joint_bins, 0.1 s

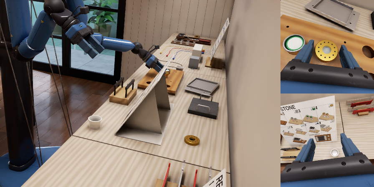R joints 24 0 140 21 -94 162, 496 -313 322, 77 6 -64, 7 -100 0, 70. L joints 20 12 73 23 -32 152, 661 381 68, 83 9 -56, 11 -99 0, 71. Torso joints 801. Base. Camera 905 -1293 603, -20 90 -38, 96 26 10

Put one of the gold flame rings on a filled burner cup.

128 128 128 128 128 128 191 128 128 129 128 128 128 204 128 128 128 128
